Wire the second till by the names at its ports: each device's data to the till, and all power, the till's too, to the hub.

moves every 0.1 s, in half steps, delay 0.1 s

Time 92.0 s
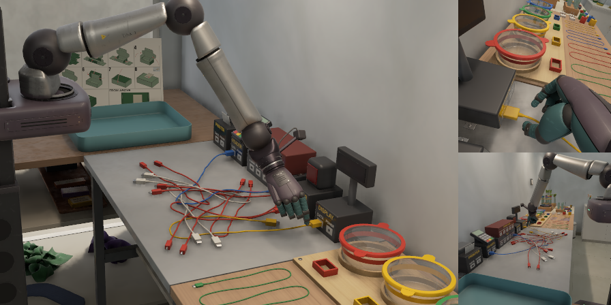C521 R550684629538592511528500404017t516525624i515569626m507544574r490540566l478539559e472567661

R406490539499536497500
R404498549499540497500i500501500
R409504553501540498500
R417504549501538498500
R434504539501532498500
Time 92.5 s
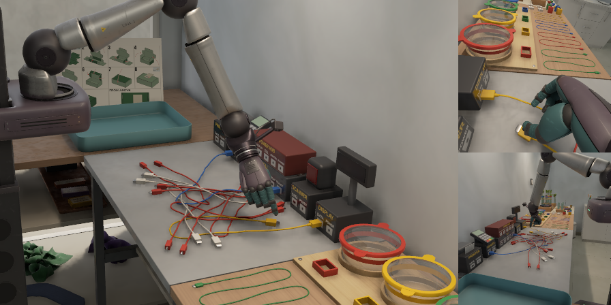C521 R532682638542591501502500400017t515525624i515569626m507544574r490540566l478539559e468559672

R451504528500522500500
R473502515500514500500
hold
R495500502500502500500
hold
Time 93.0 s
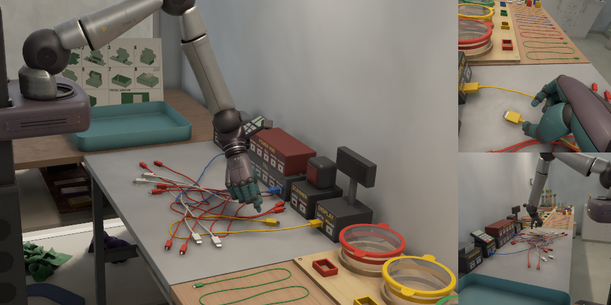C521 R524683642542591495489500401017t515525624i515570626m507544574r490540566l478539559e466558676

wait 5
R499498497
hold
hold
R509512499
R520528499
R529544498
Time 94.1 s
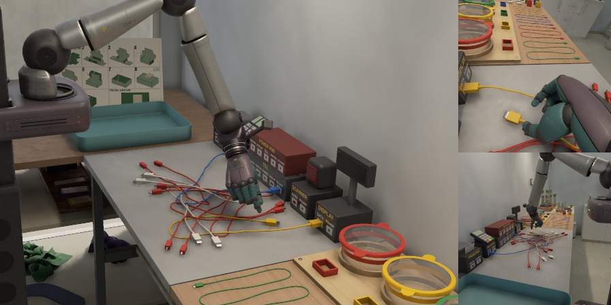C521 R525684642542591495489500401017t515525624i515570626m507544574r490540566l478539559e467558676

R529552496
R522548498e518554503
R513540499
R507524498
hold
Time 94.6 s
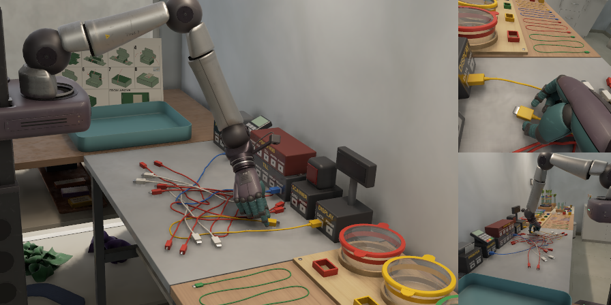C521 R530694642542591495489500401017t515525624i515570626m507544574r490540566l478539559e470568676

hold
hold
R498502499t499505500i500494500
hold
Ri500494500
Rt499506500i500493500
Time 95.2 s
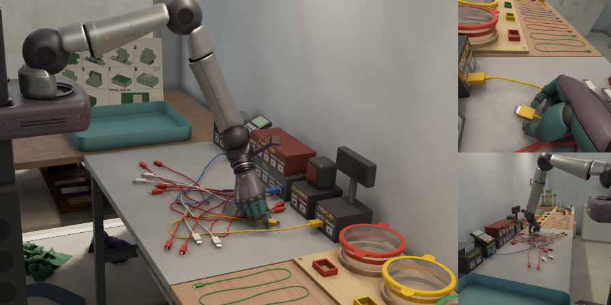C521 R530694642542591496489500401014t516526625i515566626m507544574r490540566l478539559e471570676

Ri500493500
Rt499506500i501493500
Rt500504498i501495498
Rt500509497i502491497m500500498r500500498l501500499
Rt500514495i502488495m500500497r500500497l501500497
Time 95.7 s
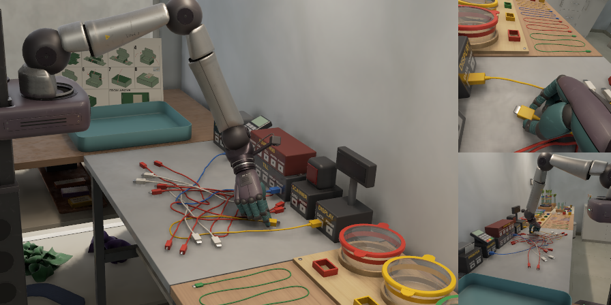C521 R530694642542591495489500401009t516528625i516561627m507544574r490540566l478539559e471570676

Rt500513496
Rt500513497m500500497r500500497
Rt500512497m500500497r500500497l501501497
hold
Rm500500497r500500497
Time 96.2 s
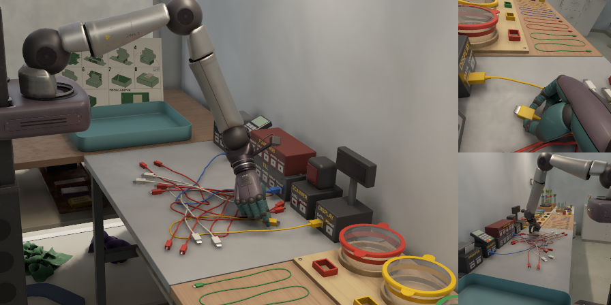C521 R530694642542591496489500401008t516529624i516560625m507544570r490540562l479539556e471570676

Rm500500497r500501497l500500498
hold
Rm500500497r500501497l500500498
R498492499t500517495i502484495m500500497l500501498
R498478499t501519495i503483494r500501498
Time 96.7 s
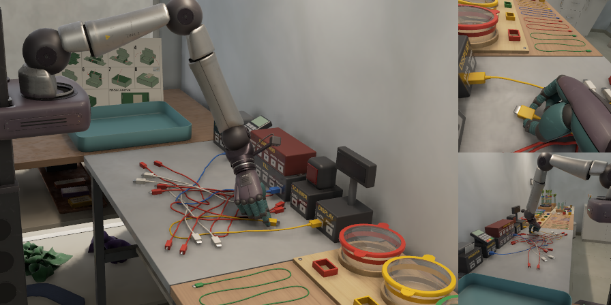C521 R530694642542591496489500401008t516529624i516560625m507544565r490541558l479540552e471570676

R495458509500496500500t501516495i502485495m500501498
R487442527500490500500t501511498i502490497r500501499l500501499
R480446559500482500500t501509498i501491497r500501499
R470466589500472500500l500501500
R463488612500464500500
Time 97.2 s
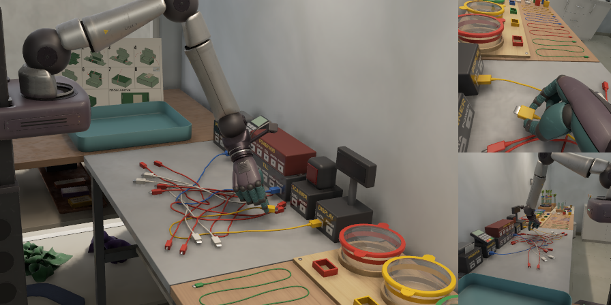C521 R528686648542591498496500400009t515529625i516561626m507545563r490542556l478542551e468562678

R459500623500460500500m500500501e461486586
R459504628500460500500
R459506628500460500500
R469508619500462500500
R489512607500468500500
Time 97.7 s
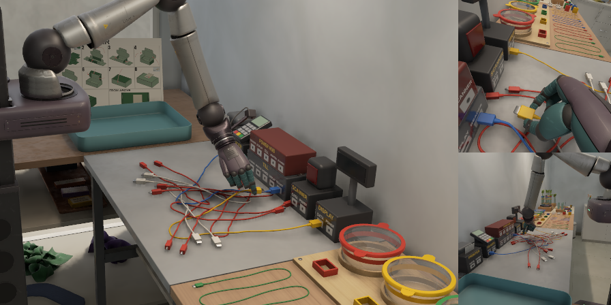C521 R520686674541591510524500403009t515529625i516561626m507545564r490543556l478542551e460558694

R511518583500476500500
R528518556
R529514530
R521508512
hold
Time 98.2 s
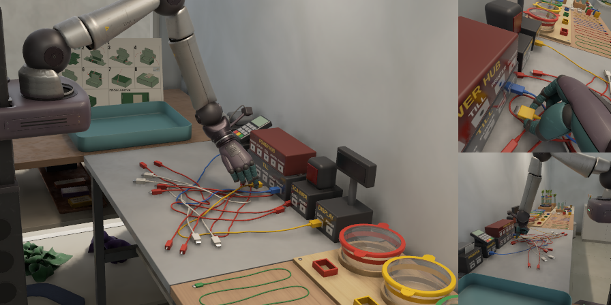C521 R523689689539591515537499407009t515529625i516561626m507545564r490543556l478542551e458562700

hold
R499498497
R499498497
hold
R501498498501500498500
R506500500502500494500
